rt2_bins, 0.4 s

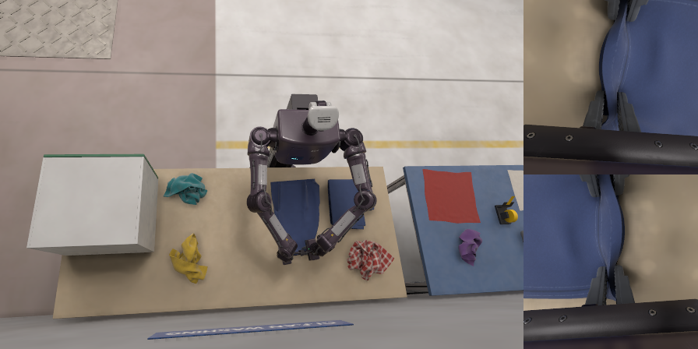R 567 -45 839, -11 21 -97, 98 15 -8, 10. L 554 65 838, -5 -21 -98, -98 -15 9, 17. Base. Camera 735 -385 2686, -33 11 -94, 4 99 10

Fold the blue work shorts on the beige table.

0 126 128 128 127 129 128 244 127 128 128 127 127 128 238 128 128 128
